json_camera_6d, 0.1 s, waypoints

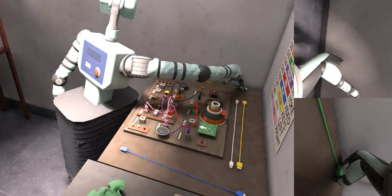R 610 -65 1560, 54 79 30, 32 -52 79, 20, tips 12 17 104, 12 63 106, 6 36 62. L -442 57 1792, 72 -61 34, 23 -25 -94, 81, tips 13 10 103, 18 -89 104, 3 -90 105. Base. Camera 1613, 4 -82 -56
{"right": {"position": [0.610, -0.065, 1.560], "rotation": [-0.779, 0.324, 0.537, 0.324, -0.525, 0.787], "gripper": 0.020, "thumb": [0.012, 0.017, 0.104], "index": [0.012, 0.063, 0.106], "middle": [0.006, 0.036, 0.062]}, "left": {"position": [-0.442, 0.057, 1.792], "rotation": [-0.658, -0.752, 0.038, 0.229, -0.247, -0.941], "gripper": 0.081, "thumb": [0.013, 0.010, 0.103], "index": [0.018, -0.089, 0.104], "middle": [0.003, -0.090, 0.105]}, "base": [0.000, 0.000, 0.000]}

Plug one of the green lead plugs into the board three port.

{"right": {"position": [0.610, -0.062, 1.562], "rotation": [-0.781, 0.323, 0.534, 0.323, -0.523, 0.789], "gripper": 0.002, "thumb": [0.013, 0.022, 0.104], "index": [0.013, 0.057, 0.106], "middle": [0.006, 0.036, 0.061]}, "left": {"position": [-0.441, 0.056, 1.791], "rotation": [-0.659, -0.751, 0.036, 0.228, -0.245, -0.942], "gripper": 0.081, "thumb": [0.013, 0.010, 0.103], "index": [0.018, -0.089, 0.104], "middle": [0.003, -0.089, 0.105]}, "base": [0.000, 0.000, 0.000]}
